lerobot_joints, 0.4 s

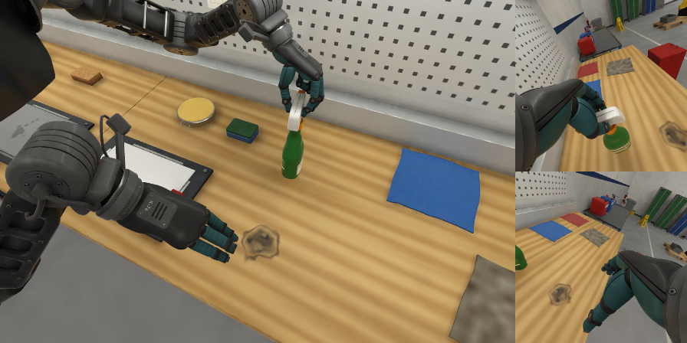R joints 28 -1 -34 114 7 -100 38, 497 30 275, -5 23 -97, 99 11 -2, 96, tips 15 -12 123, 21 106 124, 4 106 125, -13 107 122. L joints 9 48 5 118 47 -84 36, 519 370 277, 5 -24 -97, -97 -23 1, 18, tips 16 -29 124, 24 -63 126, 7 -63 125, -10 -43 55. Torso joints 531. Camera 698 -106 701, -32 52 -79, 87 49 -3
{"right_j1.pos": 27.9, "right_j2.pos": -1.1, "right_j3.pos": -34.1, "right_j4.pos": 113.8, "right_j5.pos": 6.9, "right_j6.pos": -100.2, "right_j7.pos": 38.1, "right_grip.pos": 100, "right_thumb_x.pos": 15.0, "right_thumb_y.pos": -12.1, "right_thumb_z.pos": 123.1, "right_index_x.pos": 21.1, "right_index_y.pos": 105.6, "right_index_z.pos": 124.2, "right_middle_x.pos": 4.0, "right_middle_y.pos": 106.3, "right_middle_z.pos": 125.3, "right_ring_x.pos": -12.5, "right_ring_y.pos": 106.7, "right_ring_z.pos": 121.6, "left_j1.pos": 9.4, "left_j2.pos": 47.9, "left_j3.pos": 5.2, "left_j4.pos": 118.4, "left_j5.pos": 46.6, "left_j6.pos": -83.6, "left_j7.pos": 36.5, "left_grip.pos": 19, "left_thumb_x.pos": 15.6, "left_thumb_y.pos": -29.5, "left_thumb_z.pos": 124.1, "left_index_x.pos": 24.5, "left_index_y.pos": -62.5, "left_index_z.pos": 125.5, "left_middle_x.pos": 7.1, "left_middle_y.pos": -63.0, "left_middle_z.pos": 124.8, "left_ring_x.pos": -9.9, "left_ring_y.pos": -43.5, "left_ring_z.pos": 55.3, "t1.pos": 531.4}

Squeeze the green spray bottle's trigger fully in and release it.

{"right_j1.pos": 29.3, "right_j2.pos": 2.5, "right_j3.pos": -29.8, "right_j4.pos": 104.2, "right_j5.pos": 26.4, "right_j6.pos": -85.1, "right_j7.pos": 38.6, "right_grip.pos": 100, "right_thumb_x.pos": 14.9, "right_thumb_y.pos": -12.0, "right_thumb_z.pos": 123.1, "right_index_x.pos": 21.1, "right_index_y.pos": 105.6, "right_index_z.pos": 124.3, "right_middle_x.pos": 3.9, "right_middle_y.pos": 106.3, "right_middle_z.pos": 125.3, "right_ring_x.pos": -12.6, "right_ring_y.pos": 106.7, "right_ring_z.pos": 121.6, "left_j1.pos": 15.0, "left_j2.pos": 47.6, "left_j3.pos": 0.2, "left_j4.pos": 115.1, "left_j5.pos": 56.3, "left_j6.pos": -82.1, "left_j7.pos": 23.0, "left_grip.pos": 3, "left_thumb_x.pos": 19.8, "left_thumb_y.pos": -56.5, "left_thumb_z.pos": 114.0, "left_index_x.pos": 21.8, "left_index_y.pos": -48.1, "left_index_z.pos": 120.5, "left_middle_x.pos": 5.6, "left_middle_y.pos": -50.8, "left_middle_z.pos": 119.1, "left_ring_x.pos": -9.8, "left_ring_y.pos": -43.0, "left_ring_z.pos": 55.7, "t1.pos": 531.1}
